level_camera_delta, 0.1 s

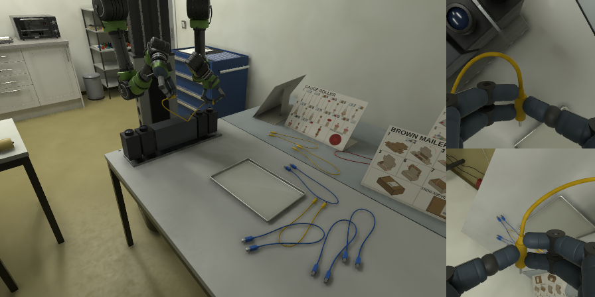R -197 366 987, 34 84 -42, 16 39 91, 3, tips 0 -9 127, 12 11 131, -12 10 130. L -38 509 1322, 11 99 7, 99 -10 -10, 4, tips 0 10 127, 12 -10 130, -12 -10 130. Base. Camera 1479, 1 51 86, 100 -3 0

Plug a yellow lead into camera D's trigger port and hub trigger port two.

R500500500500500500497t500508495i500491495m500492496 L500500500500500500496t500492495i500508495m500507496 B500500500
